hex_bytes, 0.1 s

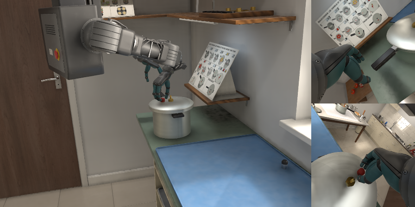R 11 480 1590, 0 100 0, -78 0 -63, 31, tips 15 24 124, 24 70 125, 6 70 126, -10 40 66. L -36 442 1866, 1 100 1, -100 1 -4, 60, tips 15 -9 124, 21 -84 125, 4 -84 125, -12 -85 122. Base. Camera 687, -2 31 95, 100 6 0

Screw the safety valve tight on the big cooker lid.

7FB7F6814800800800C6A80081A8008007E68008007E68008008008008008008008008008005FF800800800800800800800800800800800800800800800
